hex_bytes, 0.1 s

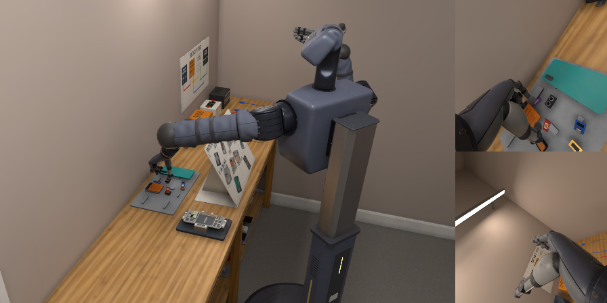R 330 502 1954, -99 -11 10, 11 -5 99, 96, tips 15 -12 123, 21 106 124, 4 106 125, -13 107 122, -28 104 102. L -252 1077 1634, 6 99 -14, 79 -13 -60, 39, tips 15 -9 117, 15 -83 116, 6 -43 74, -10 -40 66, -22 -38 59. Base. Camera 1135, 2 50 87, 100 -4 0

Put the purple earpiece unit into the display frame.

8008008008008008000008008008008008008008008008008008008008008008007D97B281286280F73ABF18017CD80080281A7FE800800800800800800800800800800800800
